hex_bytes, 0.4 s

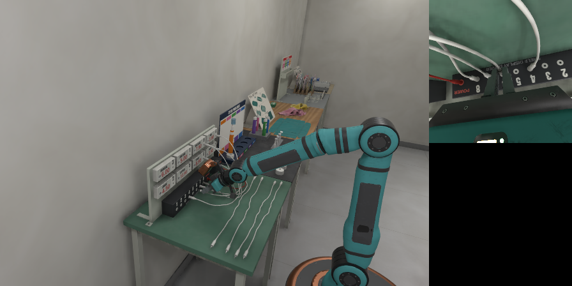R -11 754 1170, -66 68 31, -43 0 -90, 9. Base. Camera 795, 2 39 92, 100 -5 0

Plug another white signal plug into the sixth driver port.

7E4805822800800800FFF800800800
